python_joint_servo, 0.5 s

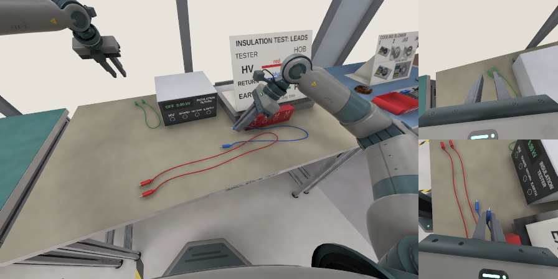R joints 69 50 -52 117 -82 88 -19, 546 -169 77, 6 49 -87, 99 -12 0, 13. L joints 123 38 -120 80 -87 62 47, 816 330 200, 54 6 -84, 11 -99 0, 30. Torso joints 580. Base. Camera 135 -8 455, 68 -7 -73, -10 -99 0
right.servo_j([1.211, 0.868, -0.902, 2.040, -1.439, 1.528, -0.331])
right.gripper.move(0.013)
left.servo_j([2.146, 0.667, -2.096, 1.403, -1.527, 1.088, 0.825])
left.gripper.move(0.030)
torso.move(0.580)
base.move(0.000, 0.000, 0.000)

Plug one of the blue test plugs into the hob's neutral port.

right.servo_j([1.162, 1.095, -0.858, 2.240, -1.629, 1.449, 0.227])
right.gripper.move(0.000)
left.servo_j([2.145, 0.666, -2.096, 1.401, -1.527, 1.088, 0.825])
